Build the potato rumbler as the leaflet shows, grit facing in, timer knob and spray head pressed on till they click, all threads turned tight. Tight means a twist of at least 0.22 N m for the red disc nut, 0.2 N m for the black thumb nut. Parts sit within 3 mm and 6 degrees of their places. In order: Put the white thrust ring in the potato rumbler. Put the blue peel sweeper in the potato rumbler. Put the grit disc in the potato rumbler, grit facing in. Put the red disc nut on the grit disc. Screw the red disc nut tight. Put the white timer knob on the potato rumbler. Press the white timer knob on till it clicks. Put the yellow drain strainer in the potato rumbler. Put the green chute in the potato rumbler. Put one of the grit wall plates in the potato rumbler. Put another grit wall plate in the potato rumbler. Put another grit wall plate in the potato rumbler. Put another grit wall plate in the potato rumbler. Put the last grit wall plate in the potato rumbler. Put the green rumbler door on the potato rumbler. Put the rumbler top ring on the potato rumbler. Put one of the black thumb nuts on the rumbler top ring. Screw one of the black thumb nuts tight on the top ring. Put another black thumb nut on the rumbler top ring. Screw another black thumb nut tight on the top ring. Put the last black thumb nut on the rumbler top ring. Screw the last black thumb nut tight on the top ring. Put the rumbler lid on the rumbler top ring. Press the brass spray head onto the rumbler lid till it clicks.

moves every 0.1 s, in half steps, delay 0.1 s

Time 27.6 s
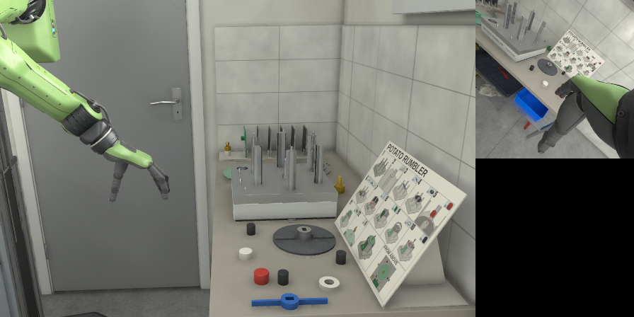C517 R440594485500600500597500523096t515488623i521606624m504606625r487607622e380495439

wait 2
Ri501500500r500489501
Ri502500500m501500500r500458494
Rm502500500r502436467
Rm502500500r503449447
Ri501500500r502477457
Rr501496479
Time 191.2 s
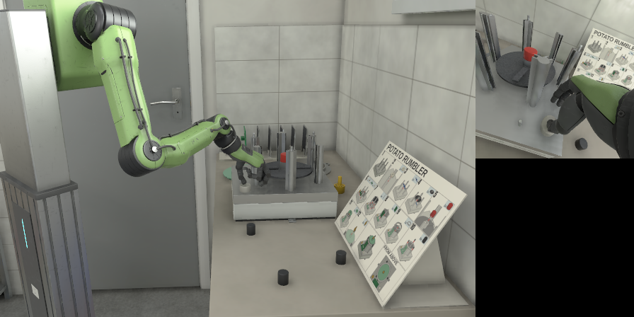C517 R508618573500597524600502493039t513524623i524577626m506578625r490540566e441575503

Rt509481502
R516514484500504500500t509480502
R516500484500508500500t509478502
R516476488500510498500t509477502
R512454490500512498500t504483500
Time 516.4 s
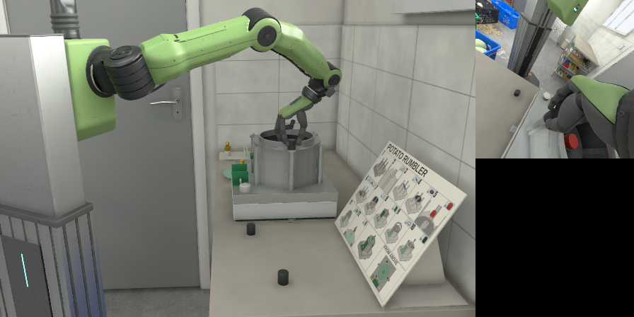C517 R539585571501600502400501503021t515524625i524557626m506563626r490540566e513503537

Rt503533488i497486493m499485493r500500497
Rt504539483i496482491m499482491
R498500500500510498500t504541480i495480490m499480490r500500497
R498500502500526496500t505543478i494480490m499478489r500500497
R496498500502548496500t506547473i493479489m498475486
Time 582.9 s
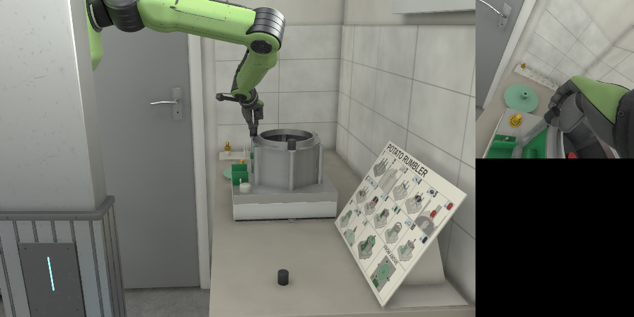C517 R510586616513596524537473589014t504532622i525557624m507565626r490542558e513512519

R504498502500556490500t521551466m497467479r500501498
R506496502494546494500
R508496500492536500500t526549466i494481490m497466478r500501499
R508496496494522500500t528550465
R508496494
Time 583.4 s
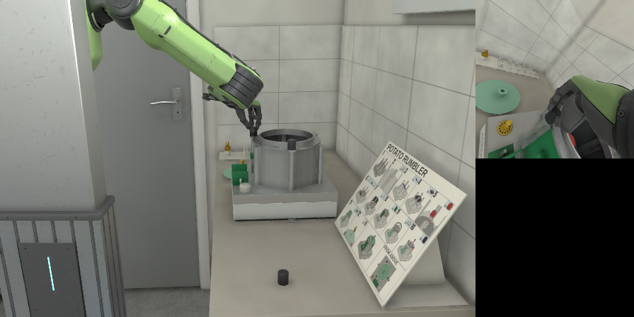C517 R510586617523596515565474571011t500533621i524553623m508565626r490543556e500538519

hold
hold
Rt518530489i497491496m498481491
Rt499500500i500499500m500499500
Rt500499500i500501500m500501500
Rt500498500i500503500m500502500
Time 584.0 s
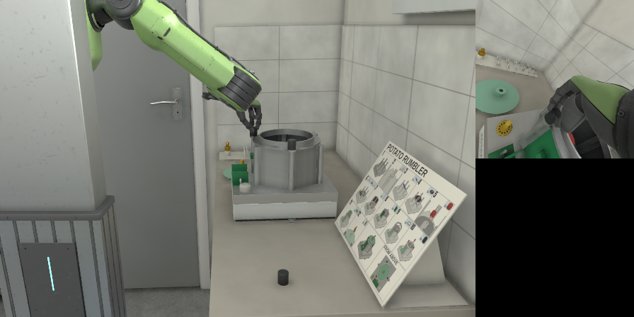C517 R510586617523596514565474571014t499532621i525554623m508567627r490543556e500538519

Rt501497499i500504499m500503499
Rt505491501i500508500m499506499r500499502
R506500496t509486502i500517501m499513498r500498506
Rt511489503i497519501m499508499r500497507
R498500502t510494502i497514501m499502500r500498506
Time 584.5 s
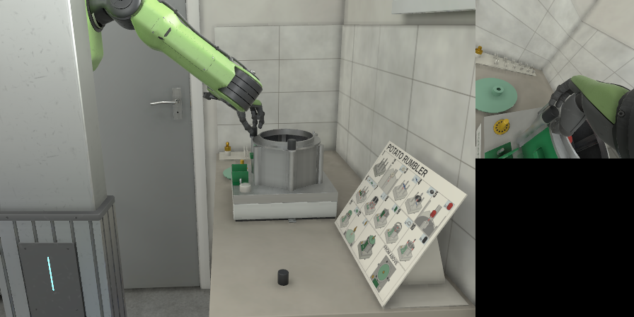C517 R511586616524596513566474570042t507519623i526573625m507578625r490541561e500538519

Ri498503501r500500505
R498492504500502500500t504500500r500500503
R500482502500510500500t502501500i500496500
R500466500500518500500i500498500r500500501
R498452500500526500500
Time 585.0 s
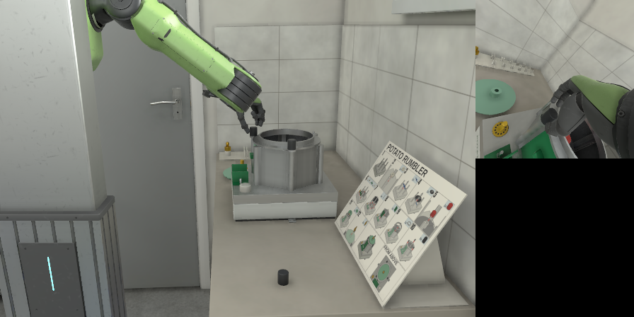C517 R511582617524596512571474566043t514518624i524575625m506576626r490540566e499539521

R498448500500526500500
R500458500500522500500
R502472500500514500500
hold
hold
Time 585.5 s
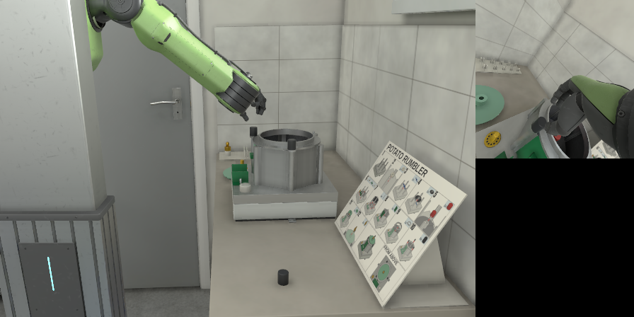C517 R511573617526596508580474554042t514518624i524575625m506576626r490540566e498541527

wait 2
R500496500
R500484500e500486500
R500474500e500474500
R500474500e500474500
hold
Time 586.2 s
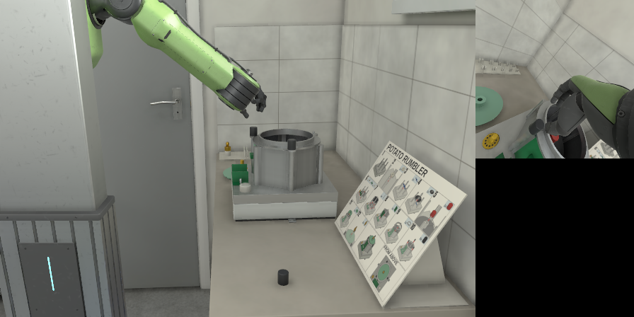C517 R511570617526596508580474554042t514518624i524575625m506576626r490540566e498537527

hold
hold
hold
hold
B499500499
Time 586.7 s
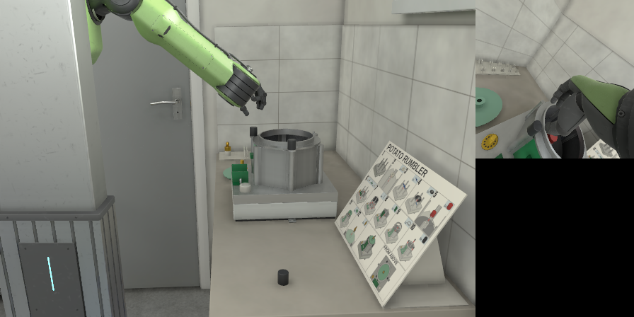C517 R511569617526596508580474554042t514518624i524575625m506576626r490540566e498537527

B490500489
B476501471
R502498492500500500500 B462502452
R502494482 B453503441
R500494484 B449503439
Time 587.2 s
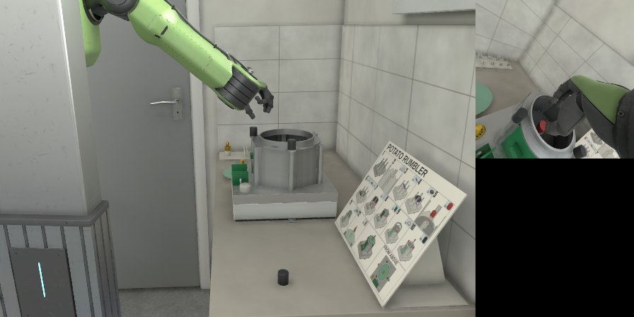C517 R520569594527596505585474546042t514518624i524575625m506576626r490540566e498537500

B451502442
B460502453
B474501467
R500502508 B489500486
R502502510
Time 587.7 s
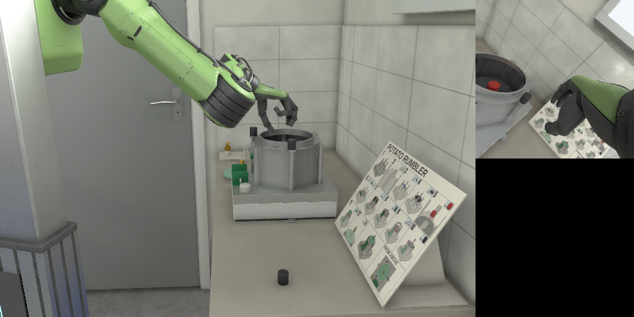C517 R529568548528596501591473531042t514518624i524575625m506576626r490540566e493536466

R502504512
hold
hold
hold
hold
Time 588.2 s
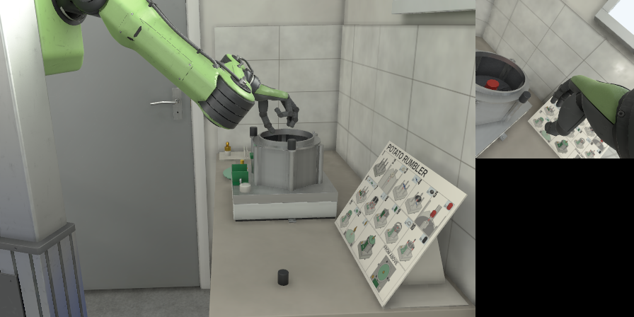C517 R529569551527596501591474531042t514518624i524575625m506576626r490540566e493537468

hold
hold
hold
R500502496
R502520488498498500500
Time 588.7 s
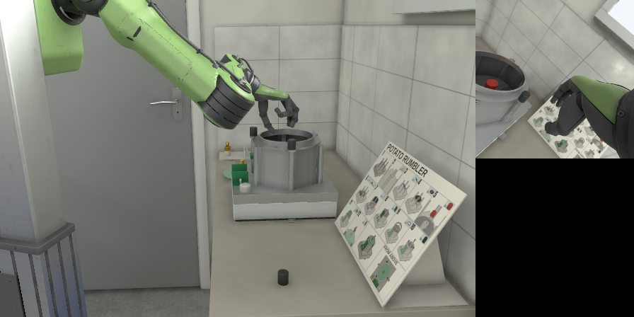C517 R529569550527596501591474531042t514518624i524575625m506576626r490540566e493537467

R504542478494496502500
R505568460492494504500
R505586446492494506500
R505594432490494508500
R503592428490494508500
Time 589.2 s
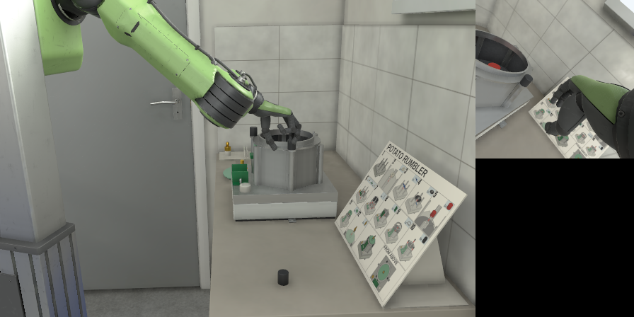C517 R530585540524597496591479536042t514518624i524575625m506576626r490540566e492534457

R501586424492492508500
R497584420492492510500
R495580416492494512500
R495576414494494512500
R493572410496494514500
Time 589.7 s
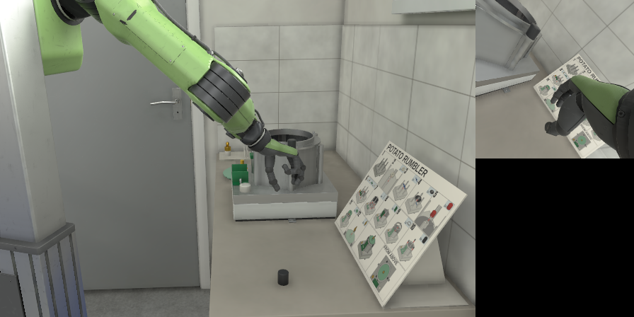C517 R530607519516598490590490543042t514518624i524575625m506576626r490540566e490528446

R491568406498494516500
R489564402500494516500
R489560400500494518500
R485554396504496520500
R483546396506496522500
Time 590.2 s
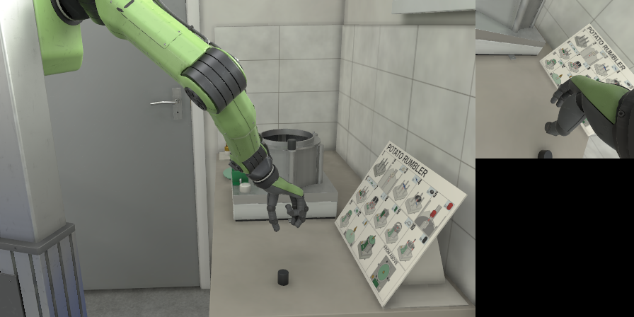C517 R527624494502599490588503548042t514518624i524575625m506576626r490540566e488521437

R483532414506498518500
R487520436504498514500
R492508466
hold
R498498500500500500500
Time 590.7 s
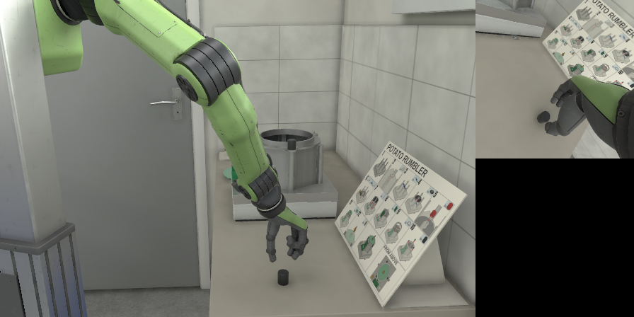C517 R524630477490599494586512550042t514518624i524575625m506576626r490540566e486518434

hold
R500500500
hold
R500510502e500510500
R500526502e500526500
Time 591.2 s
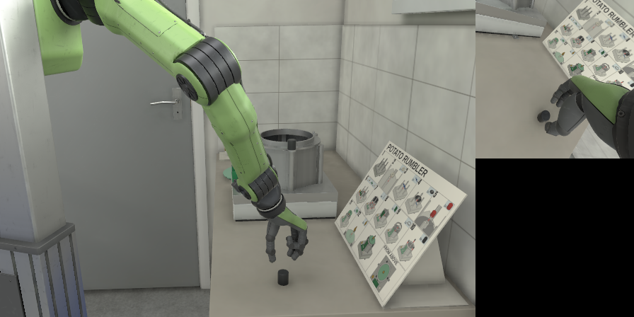C517 R524631477490599494586512550042t514518624i524575625m506576626r490540566e486519433

R500542500e498544500
R500548500e496550500
R500546500e500546500
R500532500e506532502
R500516500e506514500
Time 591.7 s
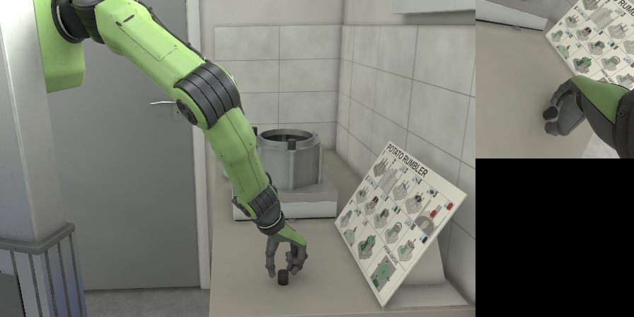C517 R524641477490599494586512550042t514518624i524575625m506576626r490540566e486528433

hold
hold
hold
hold
Rt501503500i500496500m500495500
Rt501504500i500495500
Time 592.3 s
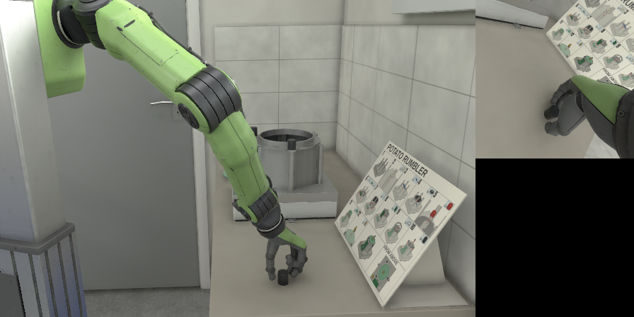C517 R524642477489599494586512550042t514518624i524575625m506576626r490540566e487530433

Ri500495500m500494500
Rt500504500i500495500m500494500
Ri500495500m500494500
Rt500503500i500495500m500494500
Rt500503500i500495500m500494500
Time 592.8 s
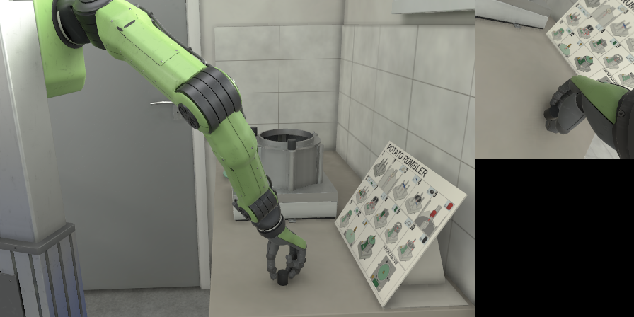C517 R524642477489599494586512550028t515524624i524567625m506566626r490540566e487530433

Rt500504500i500495500m500494500
Rt500504500i500495500m500494499
Rt500499500i500494500m500500499
Rt500506499i500498499m500497498
Rt501515496i499495498m499493497r500500498
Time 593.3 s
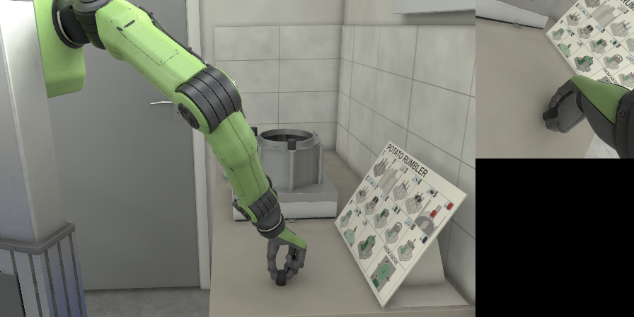C517 R524642477489599494586512550022t515524625i524561626m506561626r490540566e487530434

Rt502519495i499495497m499491497r500500497
Ri499493498
Ri499492498r500500497
Rt501516496r500500497
Ri498492497m500491496
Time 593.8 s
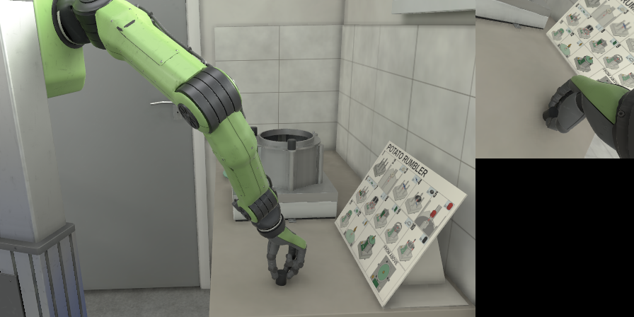C517 R524642477489599494586512550019t516527624i524561626m506561625r490540562e487530434

Rr500500497
hold
R500498500500502500500
R500492500500512500500r500501498
R500484500500524500500
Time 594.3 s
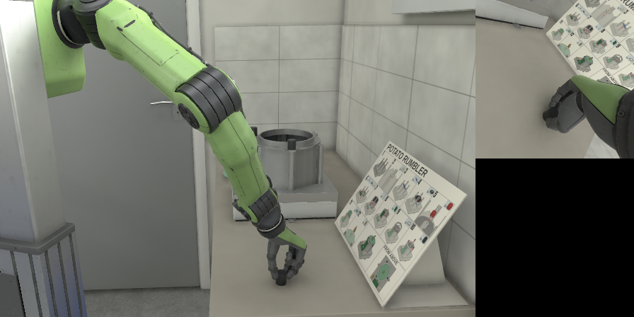C517 R524642477489599494586512549019t516526624i524561625m506560625r490540559e487530434

R500470500500534500500
R498458500500538500500r500501499
R498458500500532500500t501518495r500501499
R498468500500522500500t501519495i499491497m500490496r500501499
R498482500t501520494r500501499
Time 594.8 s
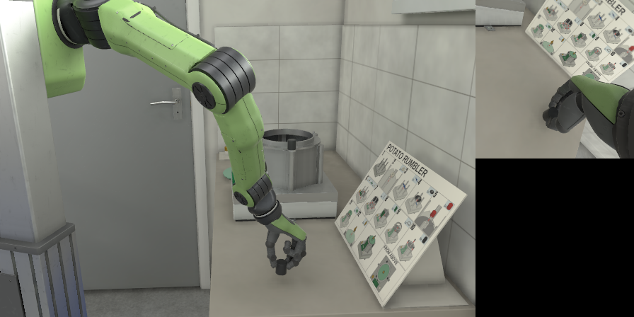C517 R524634478488599497597512523019t515526624i524561625m506560625r490542557e495519437

hold
hold
R500500498m499489495
R504500502
R518496512500502494500
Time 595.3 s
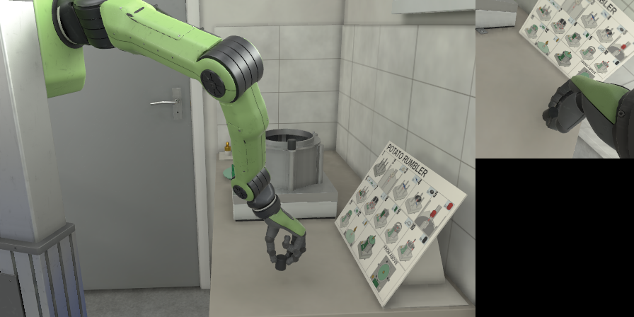C517 R524632477488599497597513520019t515527624i524561625m506561626r490543556e496518438

R538490525500504486500
R565482539498508476500
R583476551498512470500
R589468557498518468500
R589462559496522468500t501521494i498490497m500488495
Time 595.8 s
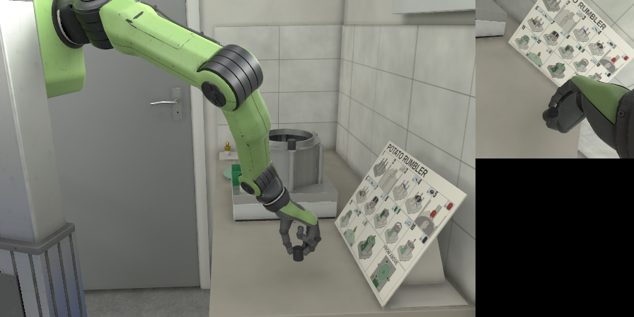C517 R539628486505600496599495513019t515527624i524561625m506561625r490543556e495525441

R589454561498528470500t501522493i498489496m500487494
R587448561498534474500
R585442559498538476500
R583434559498538482500
R579428555500540488500
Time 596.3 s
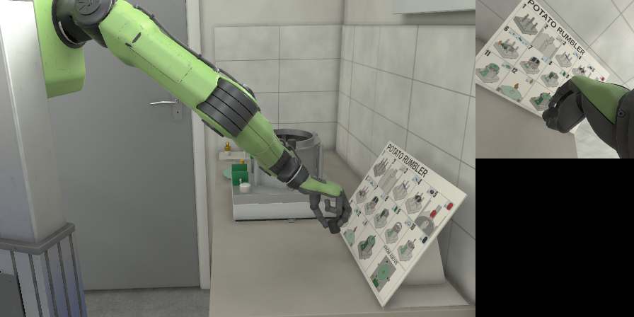C517 R560618500525596489596474489019t515527624i524561625m507561625r490543556e494539451

R575420551500540492500
R567416547502540498500
R563410543506538504500
R555408539508538508500
R544406533510536514500
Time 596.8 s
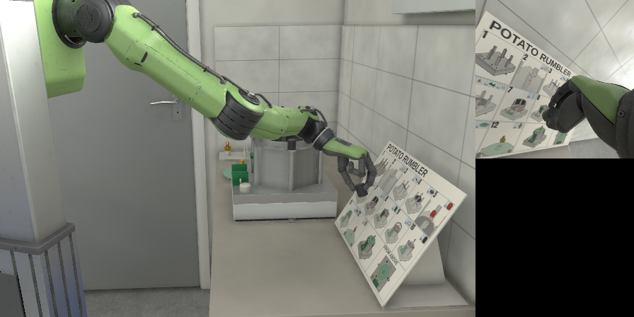C517 R579598513523595481585471456019t515527624i524561625m507561625r490543556e499544477

R536402528514534518500
R526404522516530520500
R514420514516524520500
R504442508512516516500t503523493
R500468504506508508500
